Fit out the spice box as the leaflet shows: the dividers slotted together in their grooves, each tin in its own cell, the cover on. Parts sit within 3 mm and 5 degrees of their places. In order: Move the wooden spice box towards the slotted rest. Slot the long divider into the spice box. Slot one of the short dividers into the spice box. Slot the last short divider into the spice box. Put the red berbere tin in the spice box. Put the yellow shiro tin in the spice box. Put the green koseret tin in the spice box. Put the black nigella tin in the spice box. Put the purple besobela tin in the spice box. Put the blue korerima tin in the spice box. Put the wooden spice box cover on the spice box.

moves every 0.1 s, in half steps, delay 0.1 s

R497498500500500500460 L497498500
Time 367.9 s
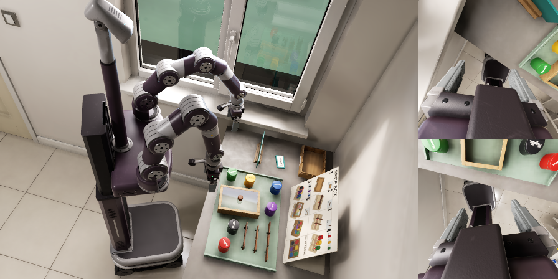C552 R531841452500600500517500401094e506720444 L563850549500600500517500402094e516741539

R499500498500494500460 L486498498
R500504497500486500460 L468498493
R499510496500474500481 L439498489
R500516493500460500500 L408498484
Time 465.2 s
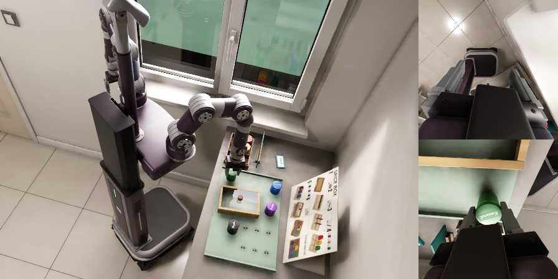C552 R566883492500600500400500491050e554757488 L405849599500600500588500548094e415725582

R502442499
R500422500
R505410507500498500500
R513410518500492500500
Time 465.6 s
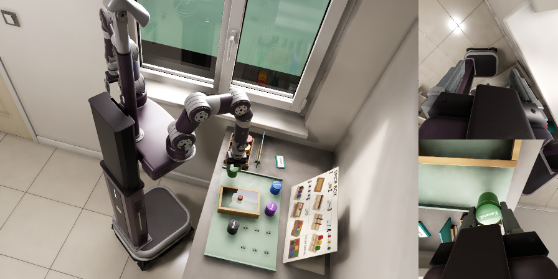C552 R566871492501600500400501491050e549747487 L405849599500600500588500548094e415725582

R530426543500484503500
R544448569500476503500
R556474587500468500500
R561496594502466499500
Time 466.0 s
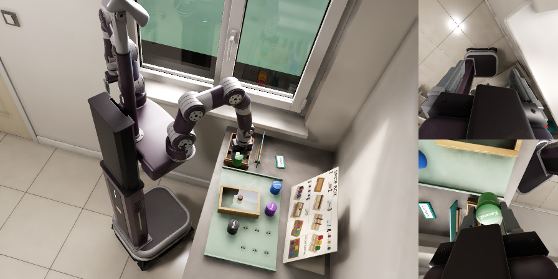C552 R571855500500600499402500481050e543736490 L405849599500600500588500548094e415725582

R550522582503472500500
R537540560503480500500
R519544531502488499500
R507536510
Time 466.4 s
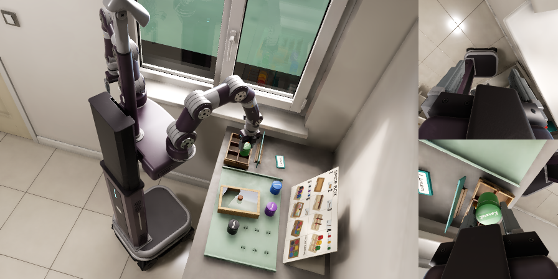C552 R582859517499600500408499461050e548744500 L405849600500600500588500548094e415725582

R500520500
hold
hold
hold
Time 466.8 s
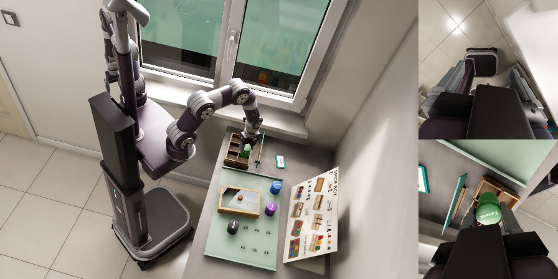C552 R583864519500600500409500459050e551748501 L405849599500600500588500548094e415725582

R500512497
R500528497
R499540498
R499544498
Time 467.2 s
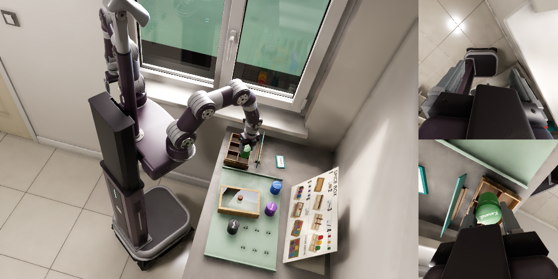C552 R583867519500600500409500459050e552751502 L405849599500600500588500548094e415725582

R499546498
R499544498
R499534498
R499524498
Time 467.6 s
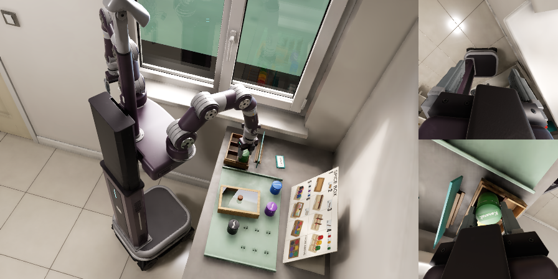C552 R583877519500600500409500459050e555759504 L405849599500600500588500548094e415725582

R498518497
R499514498
hold
R499500498
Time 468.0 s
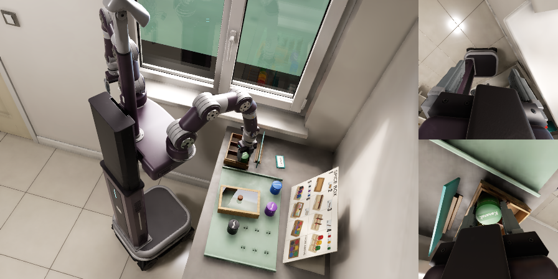C552 R583882519500600500409500459050e556763504 L405849599500600500588500548094e415725582

hold
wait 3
R499500496
hold
hold
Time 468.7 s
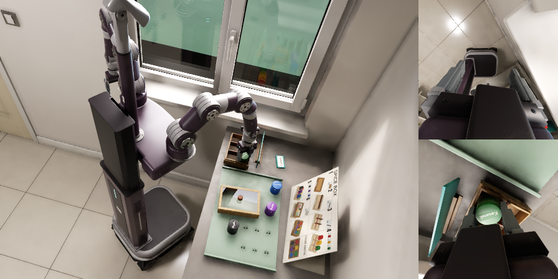C552 R583882519500600500409500459050e556763504 L405849599500600500588500548094e415725582

R499500498
hold
R499500498500500500510
R499500498500500500508
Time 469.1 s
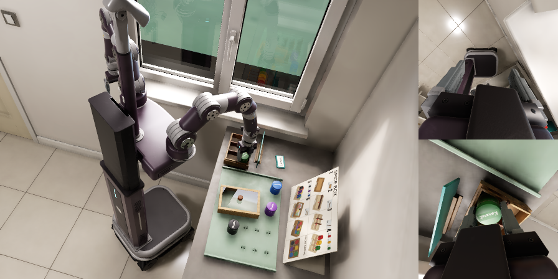C552 R583882519500600500409500459050e556763504 L405849599500600500588500548094e415725582

hold
hold
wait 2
R500482497
R499462496
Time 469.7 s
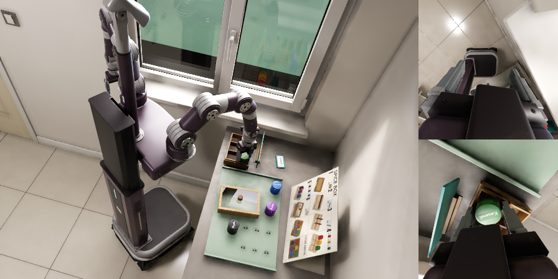C552 R583882519500600500409500459058e556763504 L405849599500600500588500548094e415725582

R498438487500504500500
R494424470500510500514
R488434438500520500500
R482458405500532500500
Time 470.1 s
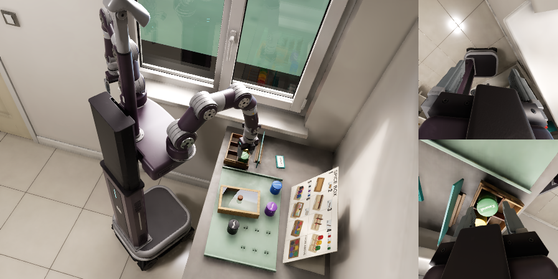C552 R582870516501600500407501462072e553752501 L405849599500600500588500548094e415725582

R477480384500538503500
R475494378500540503500
R474500376498542501500
R475500378498542501500
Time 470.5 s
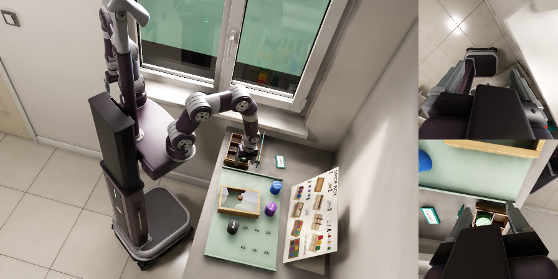C552 R578865494500600501401500487072e551745486 L405849599500600500588500548094e415725582

R475498378498542501500
R476498375497542500500
R476500375497542500500
R475500378498542501500
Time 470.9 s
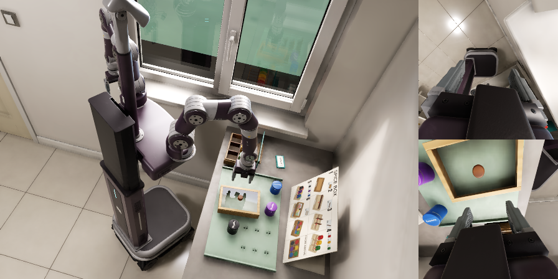C552 R573865468501600501402500518072e550743469 L405849599500600500588500548094e415725582

R475500378498540501500
R477500377497540502500
R476502375497542502500
R477504380496542501500
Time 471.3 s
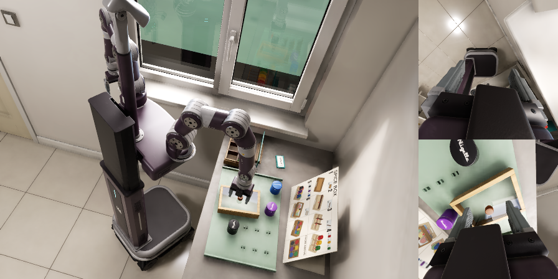C552 R568865442500600501411500546072e546743451 L405849599500600500588500548094e415725582

R480518395497536500500
R483536417498528501500
R490542451497516502500
R497538482496506501500
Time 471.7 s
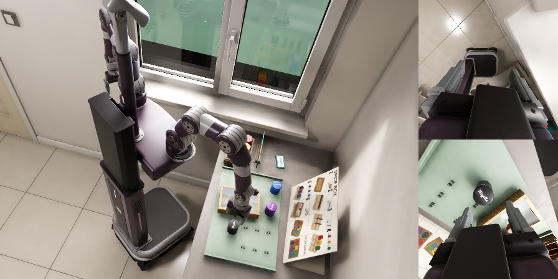C552 R564869420500600501426499567072e543748436 L405849599500600500588500548094e415725582

R499522498
hold
R498500501
hold
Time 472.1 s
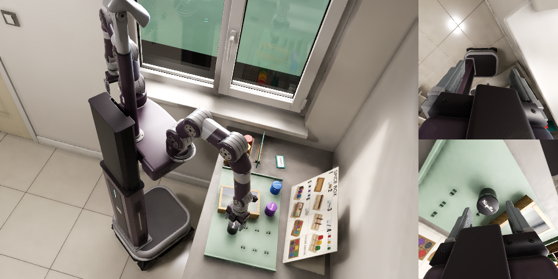C552 R563874417500600500428500569072e544753434 L405849599500600500588500548094e415725582

hold
hold
R501498502
hold
hold
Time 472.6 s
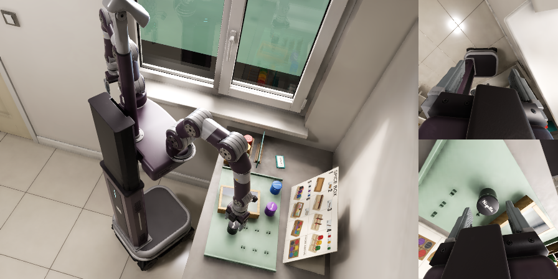C552 R563874417500600499428500569072e544753434 L405849599500600500588500548094e415725582

hold
R502516499
R502532499
R502538499
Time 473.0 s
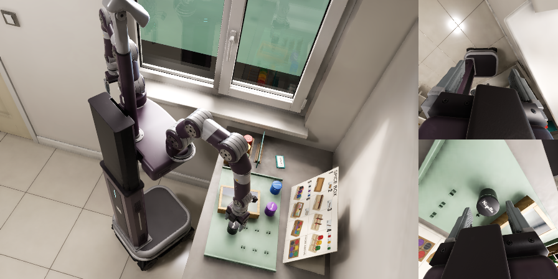C552 R564876417500600500428500569072e544754433 L405849599500600500588500548094e415725582

R500536500
R498522501
hold
hold
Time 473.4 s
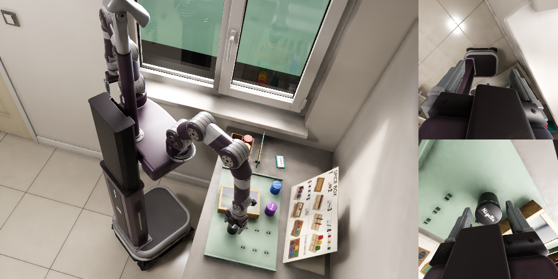C552 R564883417500600500428500569072e546760432 L405849599500600500588500548094e415725582

R500498500500500500460
R500498500500500500460
R500498500500500500460
R501498502500500500490
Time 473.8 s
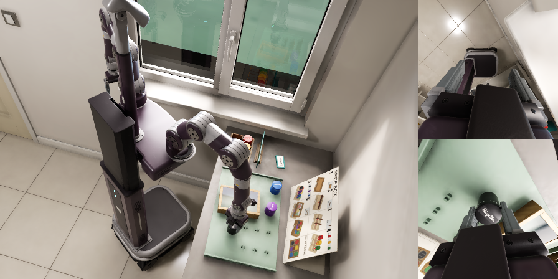C552 R564882417500600500428500569050e546760432 L405849599500600500588500548094e415725582

R501498502500500500490
R500498500500500500490
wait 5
R498480501
R500458500
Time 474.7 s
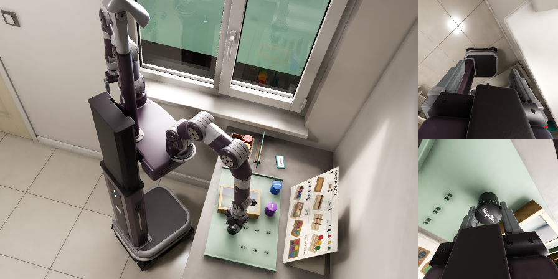C552 R564882417500600500428500569050e546760432 L405849599500600500588500548094e415725582

R500432500
R500410503
R501396504
R501392509500498500500
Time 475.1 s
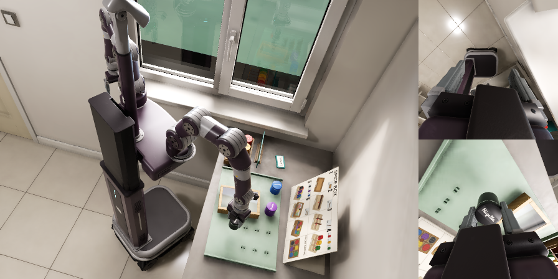C552 R564866417500600499428501569050e542749435 L405849599500600500588500548094e415725582

R504402537501488502500
R507418569501478502500
R510450601501470502500
R512480621503464500500
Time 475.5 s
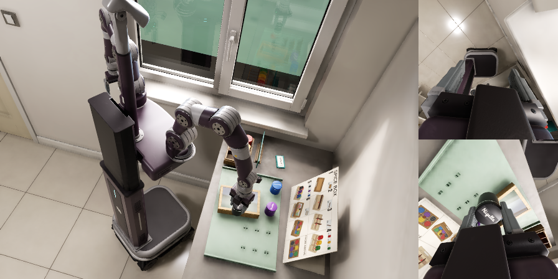C552 R565847427501600498421502561050e535733446 L405849599500600500588500548094e415725582

R511496631503460500500
R510500632503460500500
R510500632503460500500
R511500631503460500500
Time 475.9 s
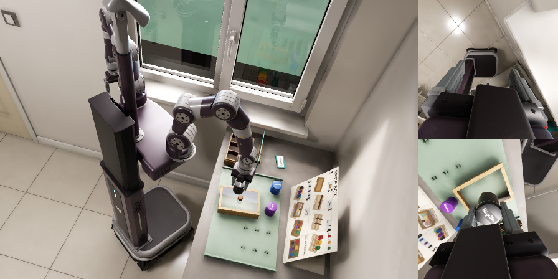C552 R567846455500600498407501536050e536728461 L405849599500600500588500548094e415725582

R511498631503460500500
R510500632504458502500
R510500632506458501500
R511500631504460499500
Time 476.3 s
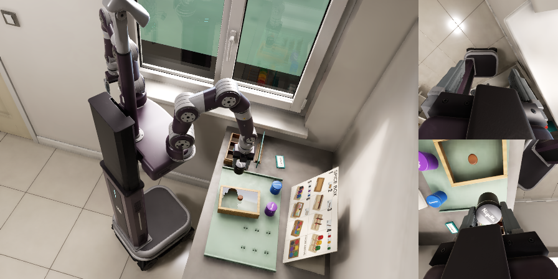C552 R570846483500600498400500507050e537728477 L405849599500600500588500548094e415725582

R511500631503460500500
R511500631503460500500
R511500631503460500500
R511502631503460500500
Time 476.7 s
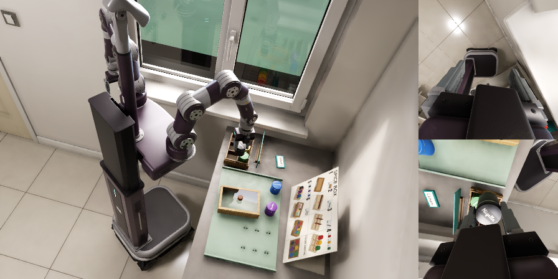C552 R572846510500600498402500478050e538731492 L405849599500600500588500548094e415725582

R511500631503460500500
R511502631503460500500
R510514625503460500500
R509530614503464500500
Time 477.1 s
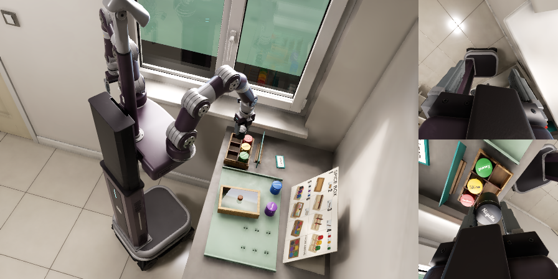C552 R574847538500600498413499451050e539737507 L405849599500600500588500548094e415725582

R506556581503474500500
R503576547504484499500
R501570519
R498550504
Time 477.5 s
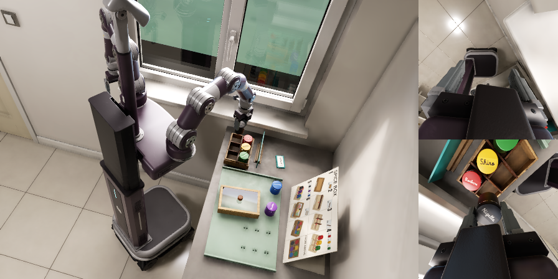C552 R576859554500600499422499437050e543750519 L405850600500600500588500548094e415725582

R499526498
hold
R499500498500500500500
hold
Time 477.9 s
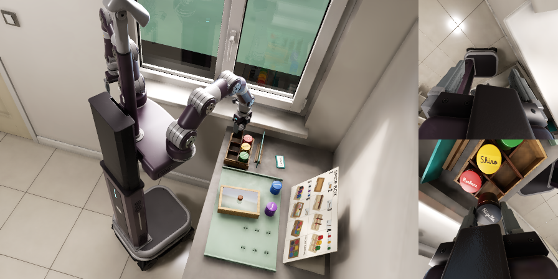C552 R576864554500600500422501437050e544755521 L405849599500600500588500548094e415725582

R498500497
R497512495
R495526493
R497536495
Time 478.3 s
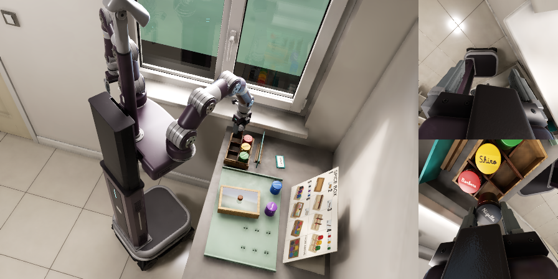C552 R575866554500600500422500437050e544756521 L405849599500600500588500548094e415725582

R498542497
R500546497
R499546496
R499536496
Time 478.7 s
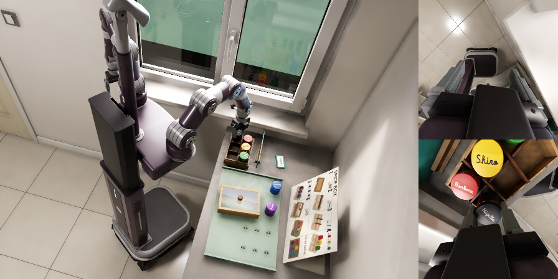C552 R575876554500600500422500437050e546763523 L405849600500600500588500548094e415725582

R499524498
R499516498
R499512498
R500506497
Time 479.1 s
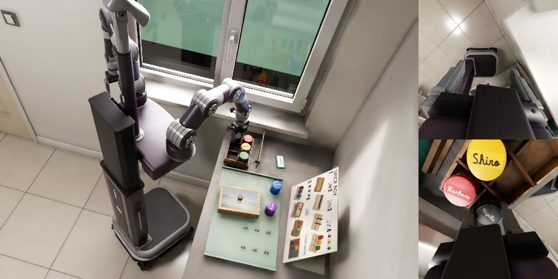C552 R575882554500600500422500437050e547768524 L405849599500600500588500548094e415725582

hold
hold
R500498497
hold
hold
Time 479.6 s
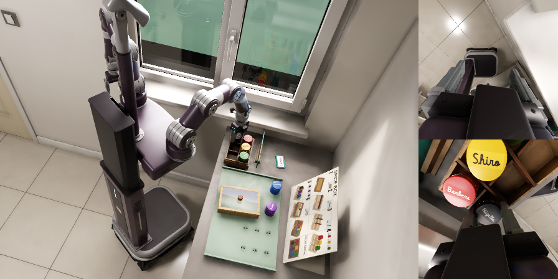C552 R575882554500600500422500437050e547769524 L405850600500600500588500548094e415725582

hold
R499498498500500500510
R499498498500500500508
hold
hold
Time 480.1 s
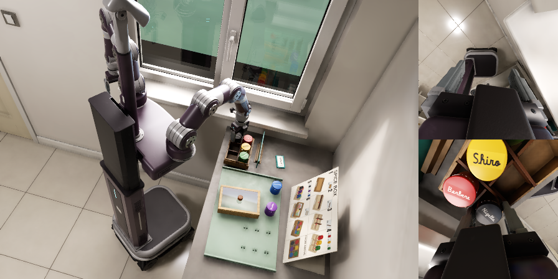C552 R575882554500600500422500437058e547769524 L405849599500600500588500548094e415725582

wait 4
R499498496
hold
R499498496
hold
hold
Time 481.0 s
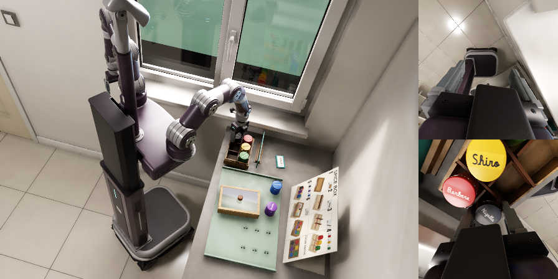C552 R575882553500600500422500437058e547769524 L405849599500600500588500548094e415725582

R499484498
R500464497
R500436497
R502416489500502500500
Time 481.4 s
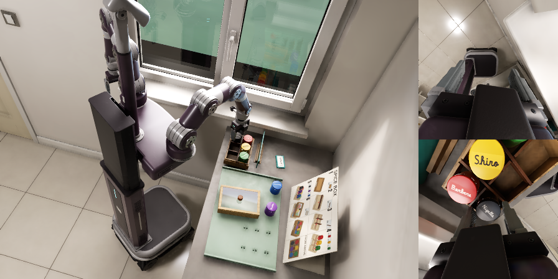C552 R575877553500600500422500437058e547766523 L405849600500600500588500548094e415725582

R510408469500506500500
R519416443498512501514
R528444414498518501500
R536474391498524501500
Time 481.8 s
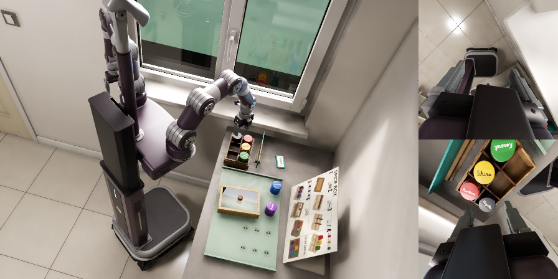C552 R578859545501600500419501442072e545751517 L405850600500600500588500548094e415725582

R540492379498526501500
R540496376498526501500
R538498376498528501500
R538500376500528500500
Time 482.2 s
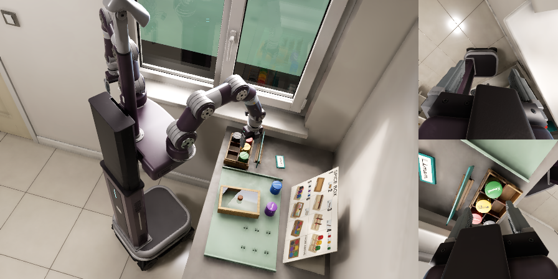C552 R586857520500600500409500458072e549745502 L405849599500600500588500548094e415725582

R539500378499526498500
R539500378497526500500
R539500378497526500500
R540500376498526501500
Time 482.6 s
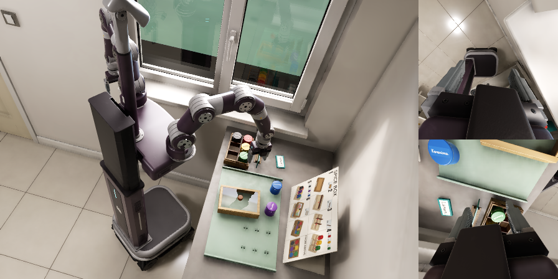C552 R594857495500600501403500477072e555744487 L405849599500600500588500548094e415725582

R542500378498528501500
R542500378497528500500
R539502378497526500500
R539502378497526500500
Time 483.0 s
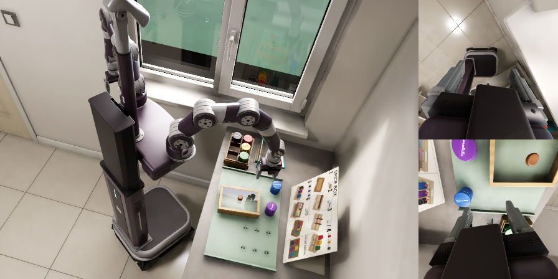C552 R603857469500600501400500496072e559747472 L405849599500600500588500548094e415725582

R538512383499526498500
R533526394499524498500
R524552422497516500500
R514570454497510500500
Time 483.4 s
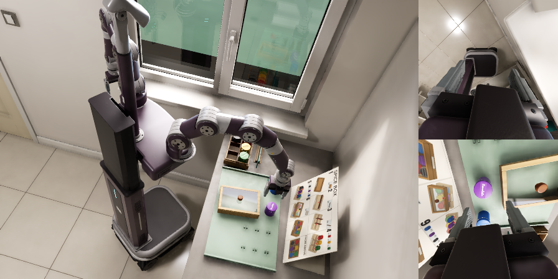C552 R611861446500600501401500514072e563754458 L405849599500600500588500548094e415725582

R505566479
R500548493
R499524498
hold
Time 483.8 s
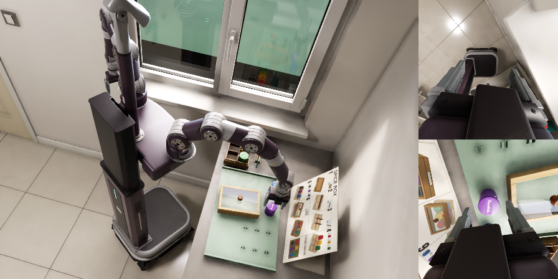C552 R612874442499600500401499517072e567765454 L405849599500600500588500548094e415725582

hold
R497500500
R498502501
R500516503
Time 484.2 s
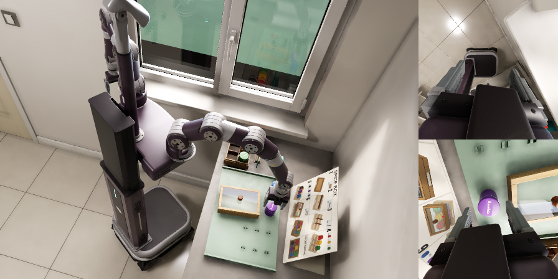C552 R612874442500600500401500517072e567766454 L405849599500600500588500548094e415725582

R499528506
R498536504
R498534501
R498522501
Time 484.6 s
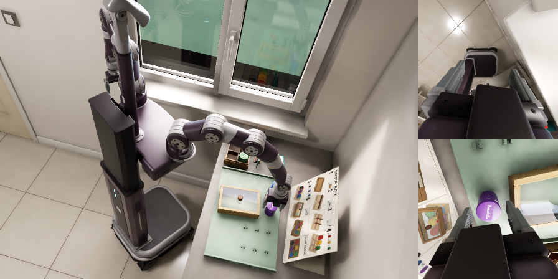C552 R612880443500600500401500517072e568771454 L405849599500600500588500548094e415725582

hold
R498498501499498498500
R498498501499498498460
R498498501500500500460
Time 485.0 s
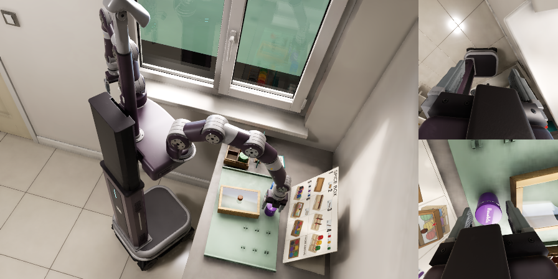C552 R612882443500600500401500516071e568773454 L405849599500600500588500548094e415725582

R497498500500500500460
R499498498500500500490
R499498498500500500490
R500498500500500500490
hold
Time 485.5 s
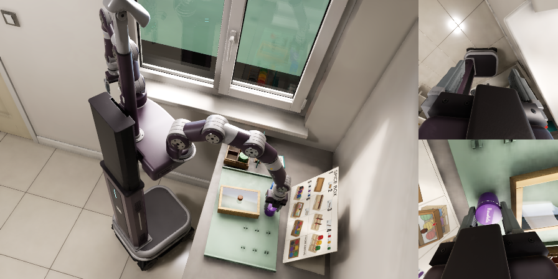C552 R612882443500600500401500516050e568773454 L405849599500600500588500548094e415725582

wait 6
R497498502
hold
hold
hold
R500480500
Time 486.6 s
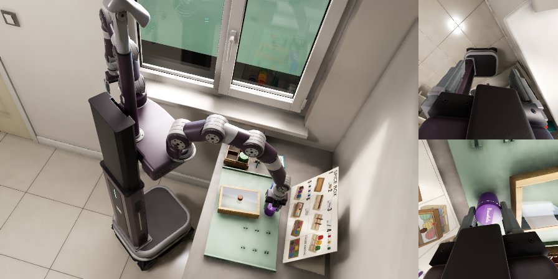C552 R612882443500600500401500516050e568773454 L405849599500600500588500548094e415725582

R500458500
R500430500
R497410502500498500500
R491398516501490502500
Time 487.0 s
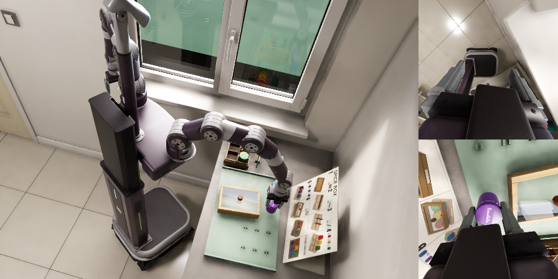C552 R612872443501600499401501516050e567766455 L405849599500600500588500548094e415725582

R485400535501478502500
R473430563501458502500
R462464585501442502500
R456486597501434502500
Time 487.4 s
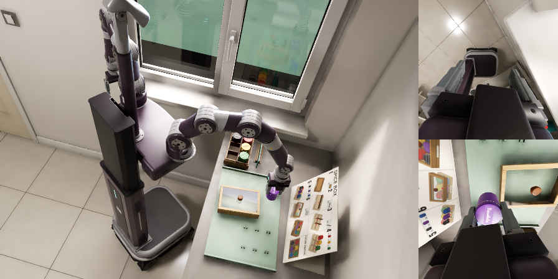C552 R608855453501600500400501493050e561750460 L405849599500600500588500548094e415725582

R455494600501432502500
R455498600501432502500
R457498599501432502500
R457498599501432502500
